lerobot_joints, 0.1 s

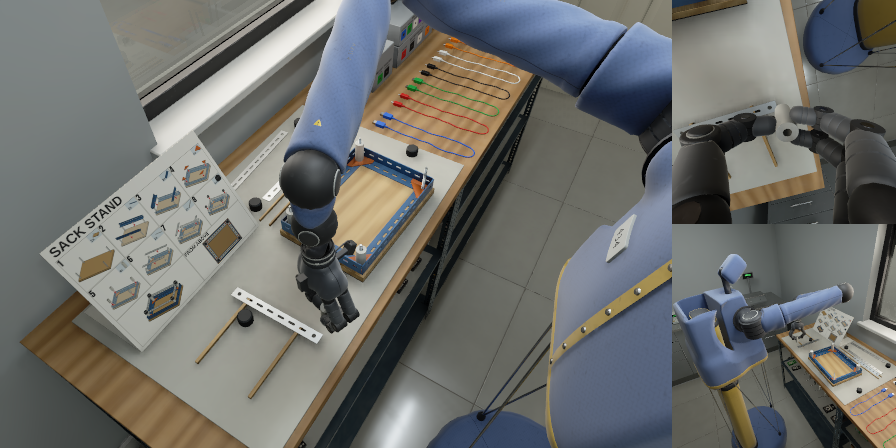R joints 100 22 -112 121 -67 2 38, 571 6 127, -6 5 -100, -86 50 8, 13, tips 0 -19 158, 15 15 160, -15 17 160. Torso joints 801. Base. Camera 369 443 987, 24 -59 -77, -94 -35 -2
{"j1.pos": 99.8, "j2.pos": 21.7, "j3.pos": -111.6, "j4.pos": 120.9, "j5.pos": -66.9, "j6.pos": 1.7, "j7.pos": 37.6, "grip.pos": 8, "thumb_x.pos": 0.0, "thumb_y.pos": -19.1, "thumb_z.pos": 158.0, "index_x.pos": 15.2, "index_y.pos": 15.5, "index_z.pos": 159.7, "middle_x.pos": -15.2, "middle_y.pos": 16.5, "middle_z.pos": 160.0, "t1.pos": 800.6, "forward.pos": 0.0, "left.pos": 0.0, "turn_left.pos": 0.0}

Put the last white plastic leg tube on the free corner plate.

{"j1.pos": 101.7, "j2.pos": 28.5, "j3.pos": -113.1, "j4.pos": 125.5, "j5.pos": -67.3, "j6.pos": 1.9, "j7.pos": 34.9, "grip.pos": 0, "thumb_x.pos": 0.0, "thumb_y.pos": -10.5, "thumb_z.pos": 153.7, "index_x.pos": 15.2, "index_y.pos": 9.5, "index_z.pos": 156.6, "middle_x.pos": -15.2, "middle_y.pos": 7.7, "middle_z.pos": 155.8, "t1.pos": 799.9, "forward.pos": 0.0, "left.pos": 0.0, "turn_left.pos": 0.0}
